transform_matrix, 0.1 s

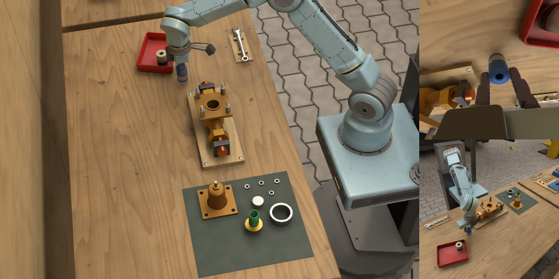R 582 -248 73, -1 0 -100, 0 -100 0, 33. Base. Camera 693 1210 1480, -8 -64 -77, -98 18 -5
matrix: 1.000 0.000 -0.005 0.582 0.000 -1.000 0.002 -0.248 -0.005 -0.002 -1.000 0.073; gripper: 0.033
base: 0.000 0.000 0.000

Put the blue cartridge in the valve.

matrix: 1.000 0.001 -0.005 0.576 0.001 -1.000 0.001 -0.228 -0.005 -0.001 -1.000 0.119; gripper: 0.001
